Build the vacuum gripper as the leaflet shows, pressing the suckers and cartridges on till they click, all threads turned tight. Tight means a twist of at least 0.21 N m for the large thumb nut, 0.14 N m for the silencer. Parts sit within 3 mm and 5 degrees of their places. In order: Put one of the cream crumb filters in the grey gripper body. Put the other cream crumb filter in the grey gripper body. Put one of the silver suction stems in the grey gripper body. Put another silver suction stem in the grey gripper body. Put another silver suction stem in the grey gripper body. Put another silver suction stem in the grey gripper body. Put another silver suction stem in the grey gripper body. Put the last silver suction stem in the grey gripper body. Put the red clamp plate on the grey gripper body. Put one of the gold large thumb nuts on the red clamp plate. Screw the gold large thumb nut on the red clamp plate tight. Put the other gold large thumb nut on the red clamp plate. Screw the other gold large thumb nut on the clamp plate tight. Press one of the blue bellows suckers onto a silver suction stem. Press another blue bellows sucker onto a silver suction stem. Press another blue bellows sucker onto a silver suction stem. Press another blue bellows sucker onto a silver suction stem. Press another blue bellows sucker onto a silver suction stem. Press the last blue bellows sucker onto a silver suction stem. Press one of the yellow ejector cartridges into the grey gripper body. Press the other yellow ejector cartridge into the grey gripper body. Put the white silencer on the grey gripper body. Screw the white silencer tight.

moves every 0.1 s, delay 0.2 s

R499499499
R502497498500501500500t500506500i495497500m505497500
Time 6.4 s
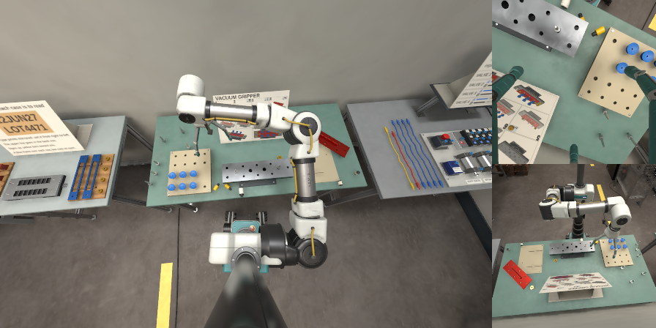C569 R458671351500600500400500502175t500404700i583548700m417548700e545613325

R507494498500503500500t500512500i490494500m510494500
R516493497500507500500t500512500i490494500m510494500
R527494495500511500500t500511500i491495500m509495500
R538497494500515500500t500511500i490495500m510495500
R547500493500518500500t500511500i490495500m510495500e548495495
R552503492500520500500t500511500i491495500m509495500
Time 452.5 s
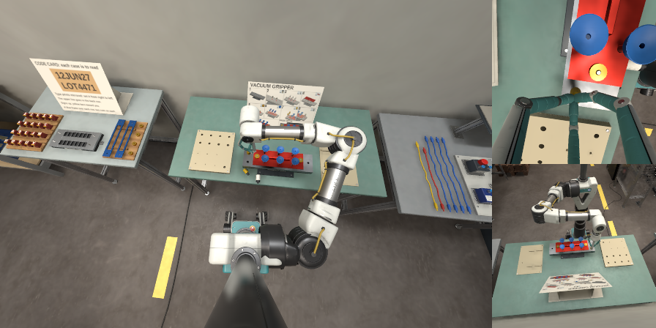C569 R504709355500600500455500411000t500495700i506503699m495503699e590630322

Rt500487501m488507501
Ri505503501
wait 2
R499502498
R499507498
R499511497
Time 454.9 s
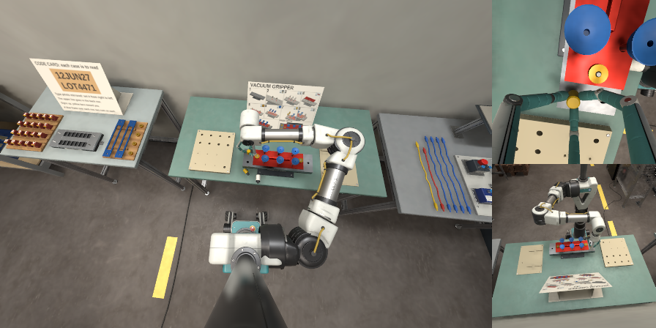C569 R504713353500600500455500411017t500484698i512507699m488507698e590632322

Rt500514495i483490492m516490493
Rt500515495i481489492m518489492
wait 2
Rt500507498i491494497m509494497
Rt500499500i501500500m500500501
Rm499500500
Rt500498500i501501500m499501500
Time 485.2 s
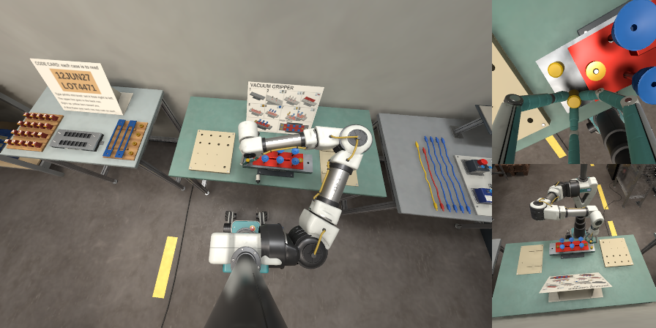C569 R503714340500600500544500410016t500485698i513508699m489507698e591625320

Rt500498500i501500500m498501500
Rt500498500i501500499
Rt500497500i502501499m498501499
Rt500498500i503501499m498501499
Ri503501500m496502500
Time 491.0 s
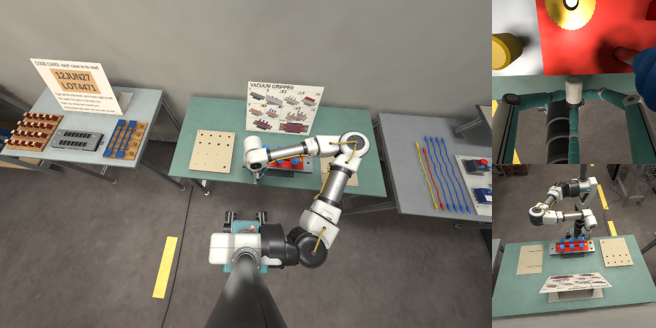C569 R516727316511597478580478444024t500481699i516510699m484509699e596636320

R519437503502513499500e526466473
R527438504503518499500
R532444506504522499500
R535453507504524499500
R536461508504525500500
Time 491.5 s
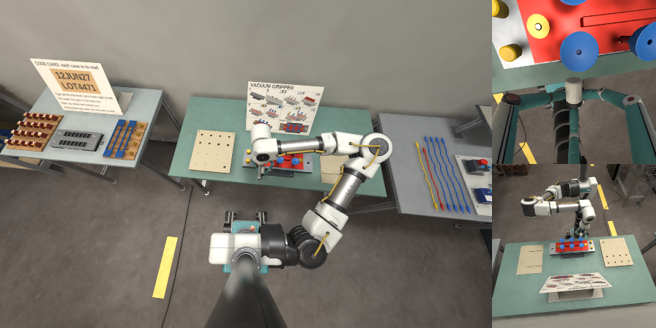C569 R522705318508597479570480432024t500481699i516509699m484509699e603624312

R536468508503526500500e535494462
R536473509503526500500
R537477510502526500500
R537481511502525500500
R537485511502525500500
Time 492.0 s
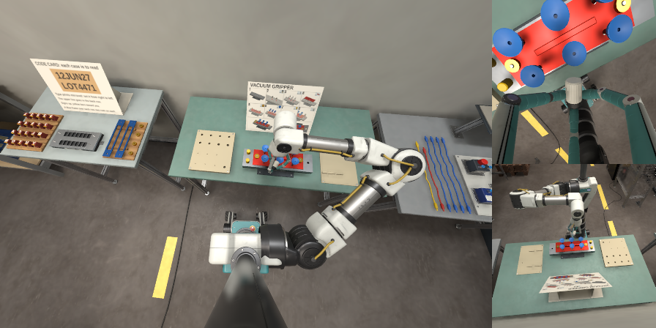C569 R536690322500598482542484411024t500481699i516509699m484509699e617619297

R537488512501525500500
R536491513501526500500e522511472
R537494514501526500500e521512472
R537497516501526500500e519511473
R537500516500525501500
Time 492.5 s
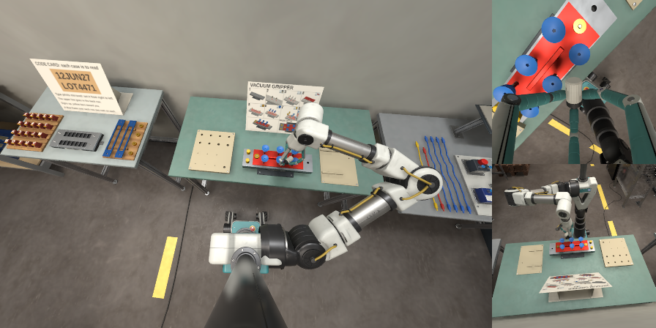C569 R551685327493599485508486401024t500481699i516509699m484509699e628622285

R537504518500525501500
R537507520500525502500
R538511521500526502500
R538515523499526502500
R539521526498526502500
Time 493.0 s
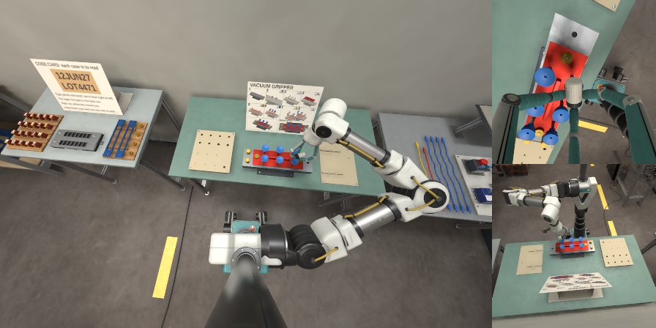C569 R566687335486598489473486405024t500481699i516509699m484509699e634628275

R539526530498525502500i487490495
R538534533498524502500e504513497
R537541537498523502500
R533547539499521501500
R528552540499517501500
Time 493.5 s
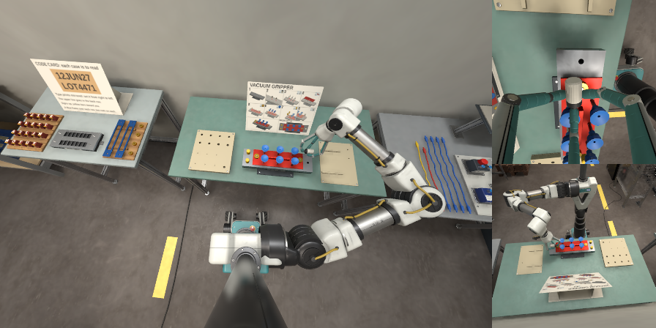C569 R581697348479597492442481421024t500481699i516509699m484509699e637635272

R522555540499513501500
R518556539500510501500e489510528
R512552535500507500500m511492495e487509528
R508546529
R504535520
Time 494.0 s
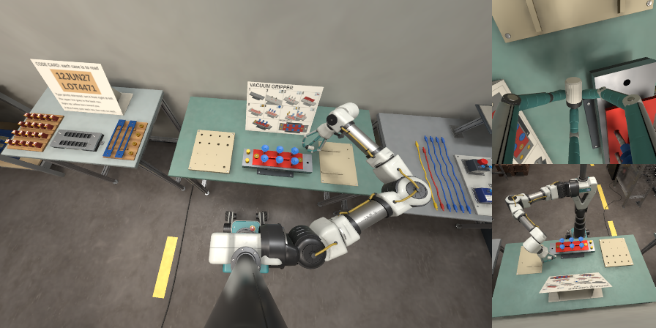C569 R591719364475597493427477435024t500481699i517509699m484509699e635639279

R501525512
R500518505
R499514502
R499509500501501500500
R499504499
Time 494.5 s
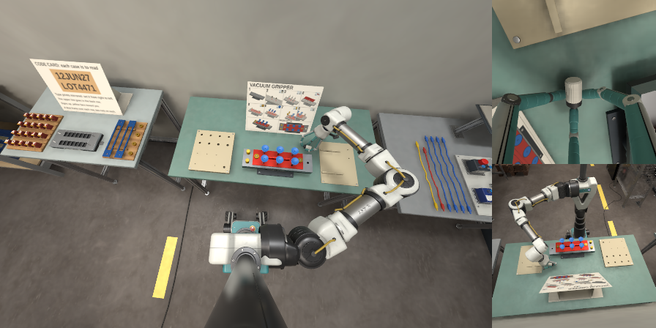C569 R593732371476597494426477437024t500481699i517509699m484509698e631642286

hold
hold
hold
hold
Rm510493497
R499498498
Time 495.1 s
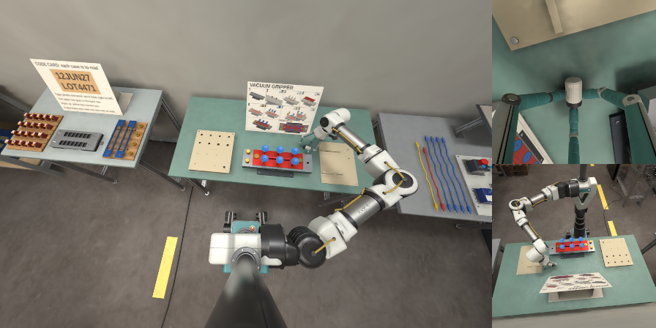C569 R593734371475597495425478437024t500481699i517509699m484509698e631643286

hold
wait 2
Rt500508498i490493497m508495498
Rt500503499i497498499m503498499
Rt500499500i501500500m499500500
Rt500499500i501500500m499500500
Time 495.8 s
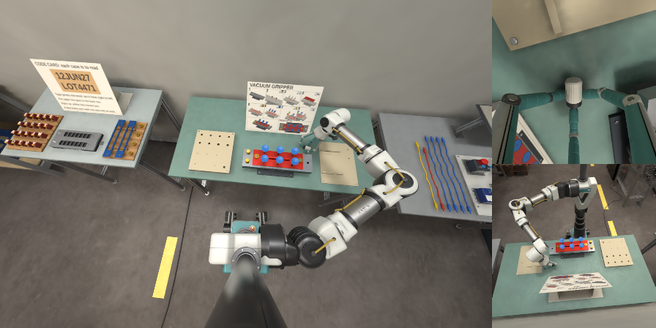C569 R593734371475597495425478437025t500481699i516509699m484509699e631643286

Rt500498500i502501500m498501500
Rt500498500i502501500m498501500
Rt500494500i505503500m495503500
Ri505503500m495503500
Rm496503500
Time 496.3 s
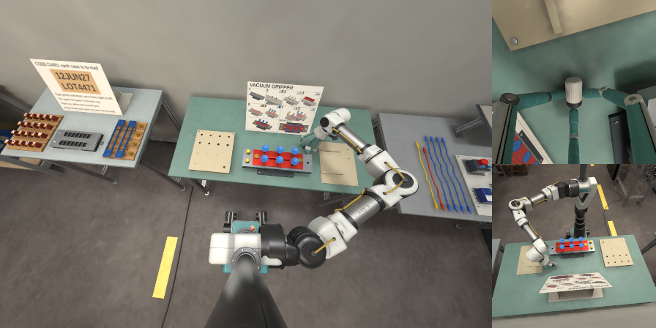C569 R593734371475597495425478437030t500478699i519511699m481510699e631643286

Rt500498500
R499498499t500498501
R500493499
R501486500t500498501
R502478500
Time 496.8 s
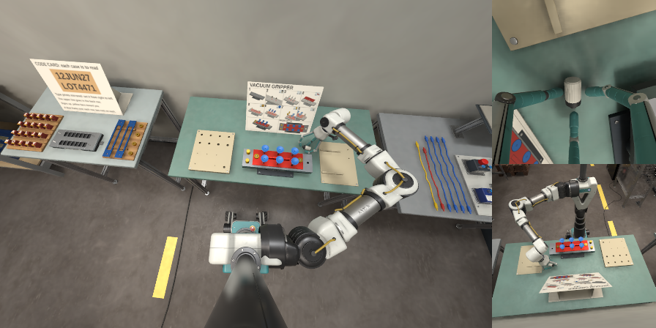C569 R593733371475597495425478437042t500473699i524514700m476514699e631643286

R502473500t500501500
R502473499
R501476499e499491500
R501484499e499493500
hold
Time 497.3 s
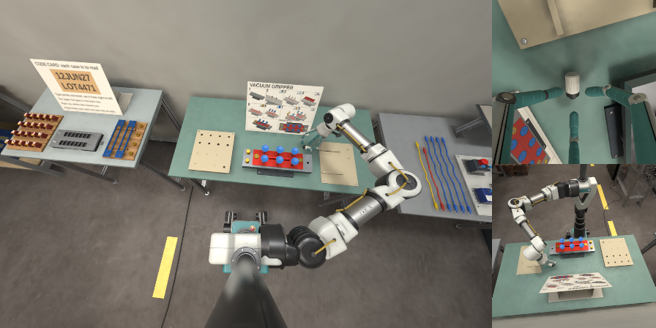C569 R595725371475597495425478437042t500472700i524514699m476514699e632641285

R499496499
hold
hold
R499496499499502500500
R500494499499506500500
R501493498498511501500
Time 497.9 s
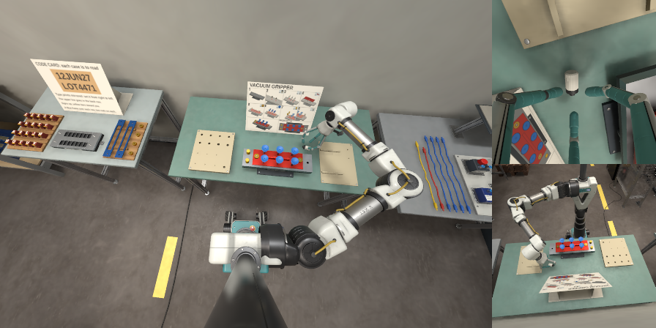C569 R595723372475597495425478437042t500472700i524514699m476514699e631640285

R502494498497516502500
R503495497496520502500
R503495498495523502500
R503496498494524502500
R503496497494525503500
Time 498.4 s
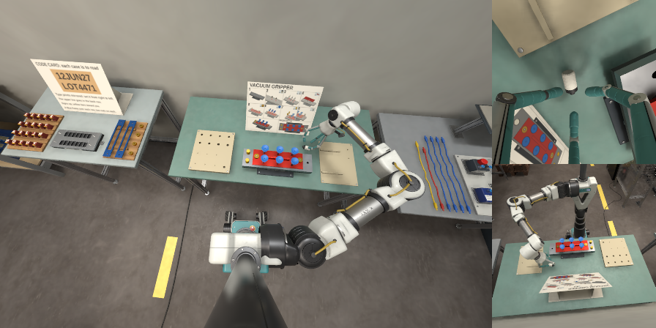C569 R596721371473596496415474453042t500472700i524514699m476514699e632640284

R504497497494525503500e503500496
R504498497494524503500e503499496
R503498498493524503500
R503498498493524503500
R503498497493524503500
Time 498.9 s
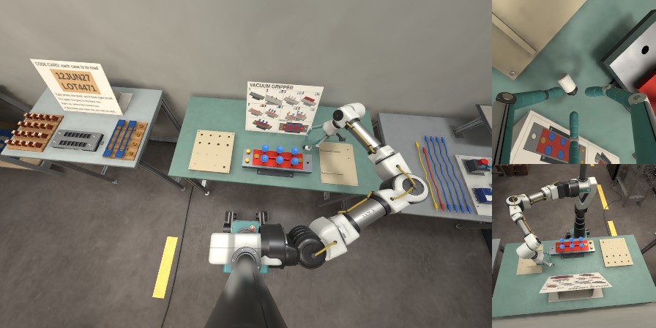C569 R597720371468595498406468487042t500472700i524514699m476514699e633639281

R503498497493524503500
R503498497492524503500
R503498498492524503500
R503499498492524503500e501499499
R503499498492523504500
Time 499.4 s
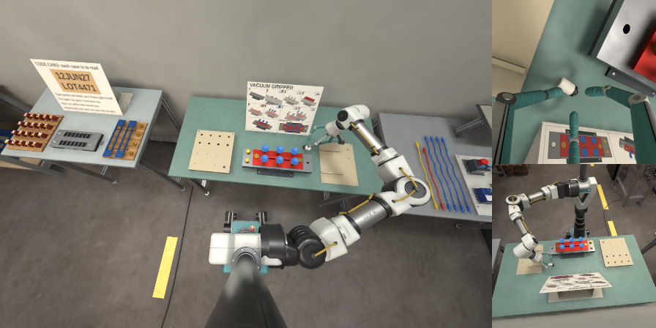C569 R598720370464593500409465522042t500472700i524514699m476514699e635640279

R503499498492523504500
R503499497491523504500
R503499497491523504500
R503499497491524504500
R503499497491523504500
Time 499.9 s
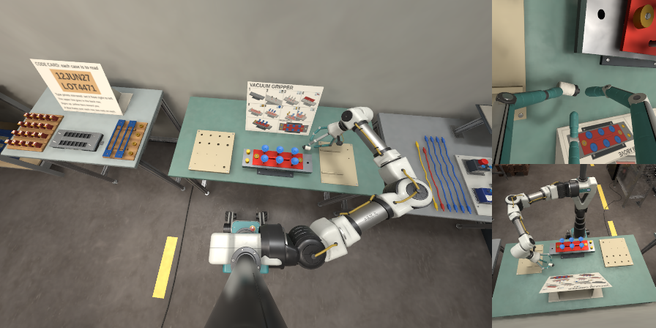C569 R600720370459591502424465554042t500472700i524514699m476514699e635640277

R503499497490523504500
R503500498490523504500e500500500
R503500498490523504500
R503499498490523504500
R503499497490523504500
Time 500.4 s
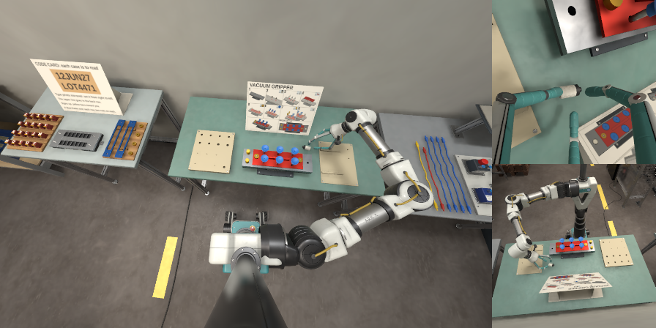C569 R601720369455589503448470580042t500472700i524514699m476514699e636640275

R503499497489522505500
R503500497489522505500
R503500498489522505500
R502500498489522505500e499499500
R502500498489522505500
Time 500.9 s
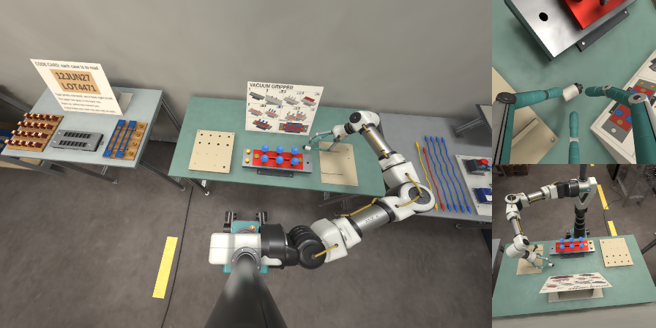C569 R602720369450587505477481596042t500472700i524514699m476514699e637641274

R502499498488522505500
R502500497488522505500
R503500497488521505500
R503500497488521505500
R503500498488521505500
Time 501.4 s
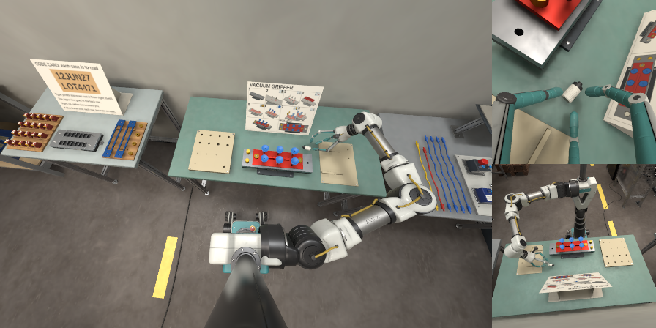C569 R603720369446584507509497600042t500472700i524514699m476514699e637640273

R503501498487521506500
R502501497487521506500
R502501497487521506500
R503500497487521506500
R503500497486521506500
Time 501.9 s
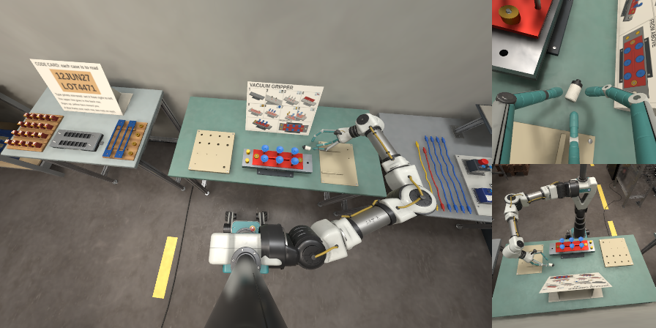C569 R605721368442581509537516592042t500472700i524514699m476514699e638641272

R502500498486520506500
R502501498486520506500
R502501498486520506500
R502501497486520506500
R502500497486519506500
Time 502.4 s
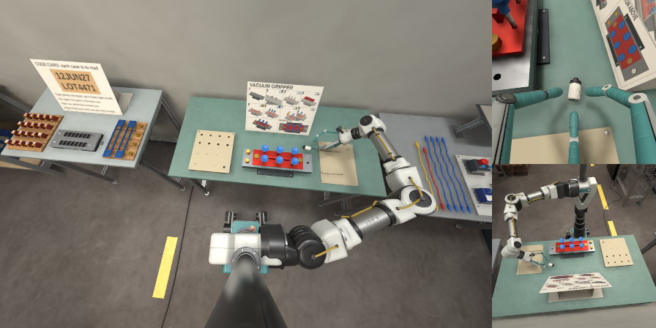C569 R606722368438578511559536572042t500472700i524514699m476514699e638642271

R501501498485519506500e500506501
R502501498485519506500
R502501498485519507500
R502501497485519507500
R501501497485519507500
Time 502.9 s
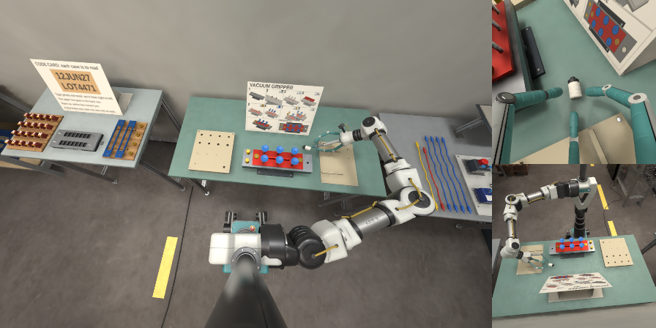C569 R607723368435575512571554545042t500472700i524514699m476514699e639644270

R501502497484519507500
R501502498484519507500
R501503498484518507500e499508503
R499503498485517506500
R499503498486515506500
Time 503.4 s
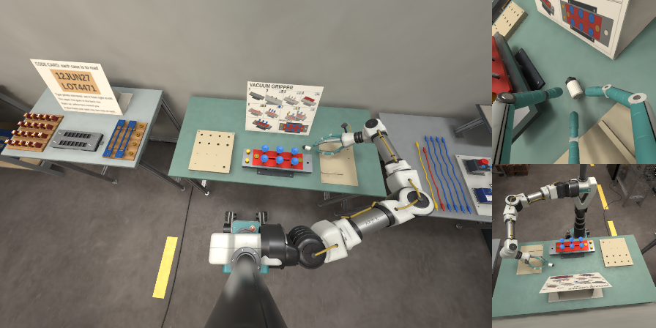C569 R608724367431571514572568512042t500472700i524514699m476514699e639645270

R498503499489512505500
R496503499492509504500
R496502499495506502500
hold
hold
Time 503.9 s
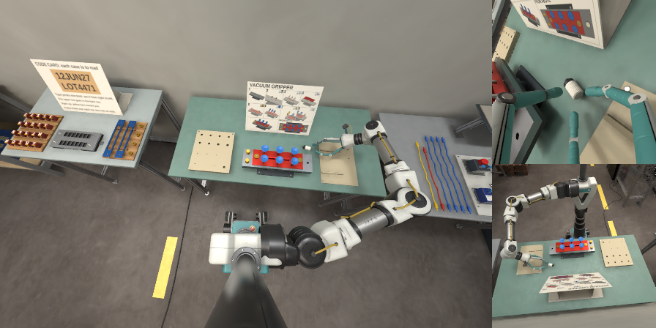C569 R607725367428568515567573487042t500472700i524514699m476514699e639647270

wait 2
R494503500
R489508501
R482514502
R479517503
R480516502
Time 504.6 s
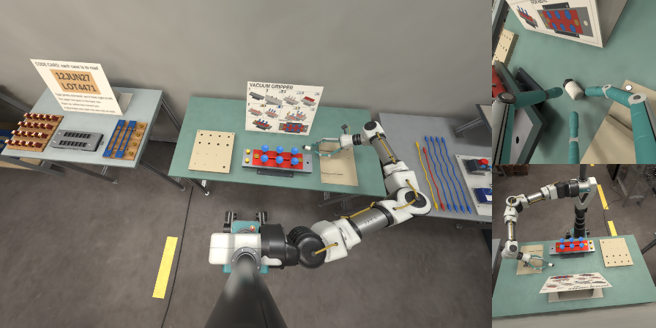C569 R606727368429568516566573485042t500472700i524514699m476514699e639647271

R484512502
R490507501
hold
hold
Rt500504500i498500501m502500501
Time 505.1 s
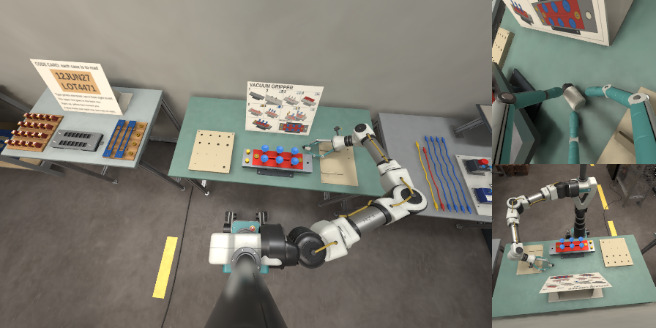C569 R599733369429568516566573485041t500472700i524513699m476513699e638648273

Rt500509500i493497501m506497501
Rt500513499i490495500m510495500
Rt500507500i489495500m511495500
Rt500501500i495497500m501500500
Rt500505498i494497498m505497498
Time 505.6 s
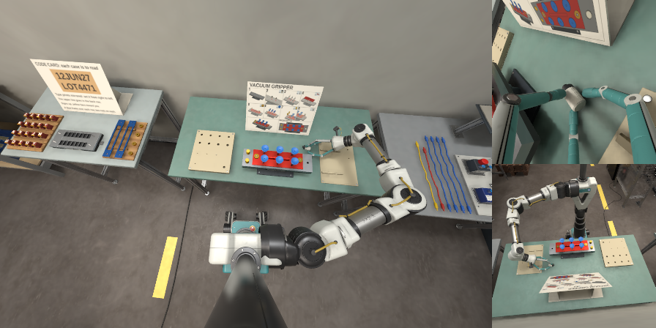C569 R599733369429568516567573485028t500480700i518510700m482510700e638649273

Rt500510496i490495495m510494495
Rt500514495i485492493m515491494
hold
Rt500511497m514492495
hold
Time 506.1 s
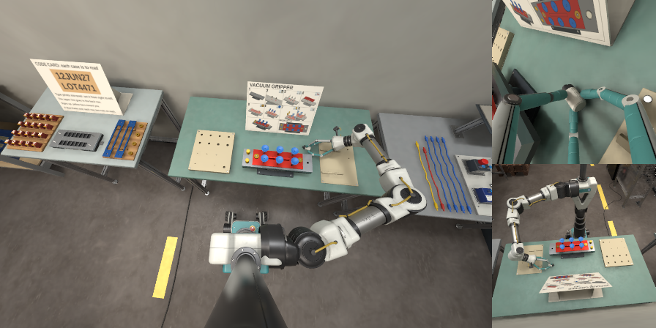C569 R599733369428568516566573485024t500482699i516509700m483509699e638649273

Rm515493495
hold
hold
R499490499
R499481498501499499500
R498471496505495498500
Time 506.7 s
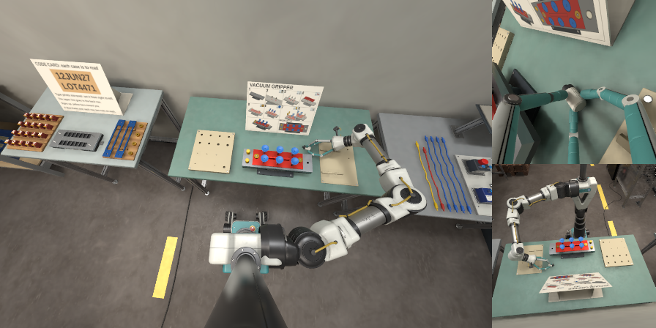C569 R599733369428568516566573485024t500482699i516509699m483509699e638649273

R496466494510490496500
R496467492514486495500t500507499i484494495m515493495
R496470491516484494500
R496476489517483494500e504497488
R496479489517482494500e504497488
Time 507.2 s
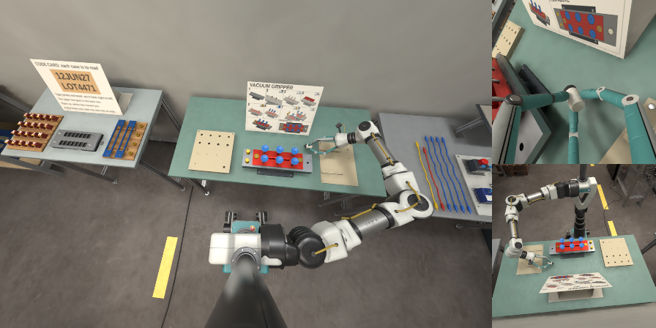C569 R598723368430569516570571500021t500485699i516508699m484508699e640647268

R495482489518482494500m516495495e503498489
R496484490518482494500
R495485490517482494500
R496486490517482494500
R496486490517482494500
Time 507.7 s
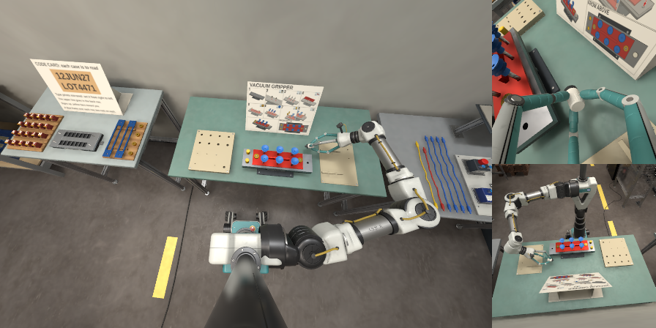C569 R597715364432571516572561534021t500485699i515508699m484509699e641646262

R495487489517481494500i485495495m516495495
R496488489517481493500
R495489489517481493500
R495490490517481493500
R496489490516481494500
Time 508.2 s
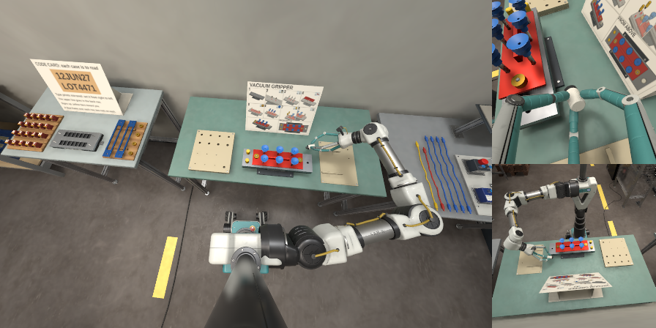C569 R596711360434574516563543564021t500485699i516508699m484509699e643647257

R496490490516481494500t500506498i484496495m516495495
R496490489516481494500
R495491489516481494500
R496491489516481494500
R495492490516481493500
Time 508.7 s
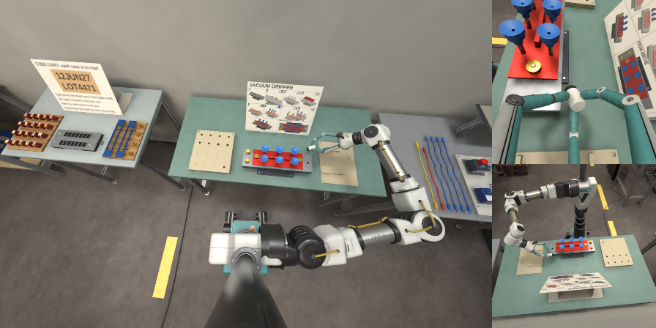C569 R595707357437576516546520586021t500486699i516509699m484509700e643648253

R495492490516481493500t500505498m517496494
R496492490516481493500
R496492489515480494500
R496493490515480494500t500504499
R496493490515480493500i483496495
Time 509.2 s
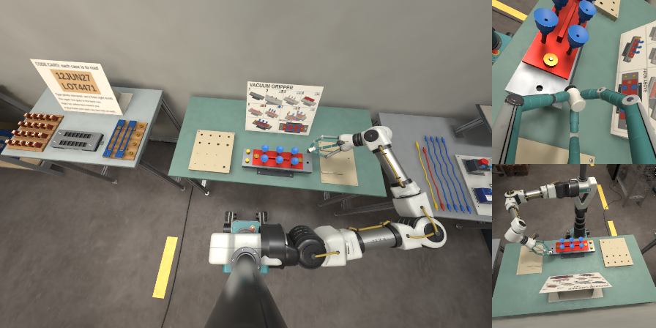C569 R594705353439578517522496597021t500486698i516509699m484510699e644649249

R496494489515480493500
R495494489515480493500
R495494490515480494500
R495495490515480494500
R496495490514480494500t500503499
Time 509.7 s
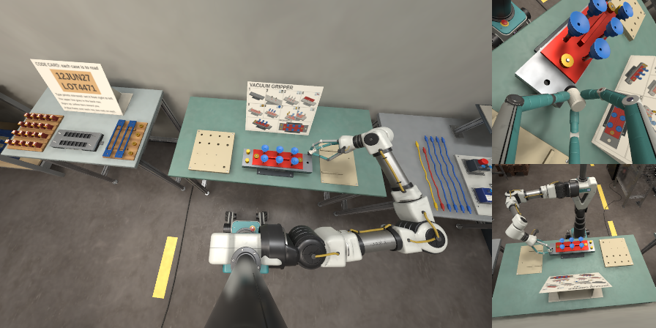C569 R593703349442580517493474596021t500486699i516509699m484510699e645650246

R496495489514479493500
R496495490514479493500
R496496490514479493500i483497494
R496497489514479493500
R496498489514479493500
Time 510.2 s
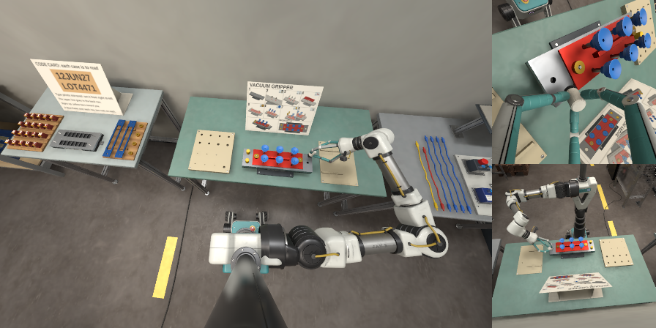C569 R592702346445582517463458583021t500485699i516509699m484510699e645651243

R495498489514479493500m517495494
R495498490514479493500
R495500490513479494500
R496501490513479494500
R496503490512480494500
